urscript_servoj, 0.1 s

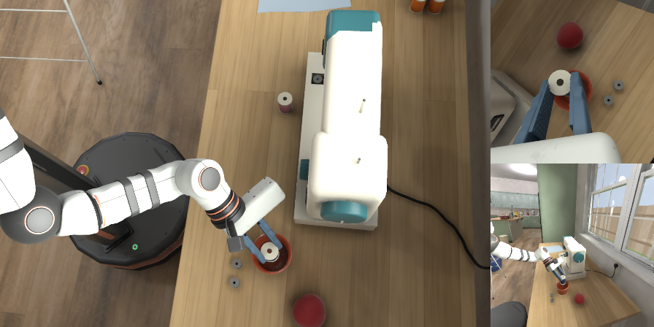R joints -29 44 85 -6 -63 -70, 238 -572 113, 2 -71 -71, -100 -3 0, 28. Torso joints 902. Camera 220 -708 1000, 11 32 -94, 78 -61 -12
servoj([-0.4992, 0.7689, 1.4752, -0.0966, -1.1080, -1.2134])
rq_move(180)
set_torso([0.902])

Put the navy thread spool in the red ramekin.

servoj([-0.4845, 0.7514, 1.4563, -0.1116, -1.0992, -1.2222])
rq_move(255)
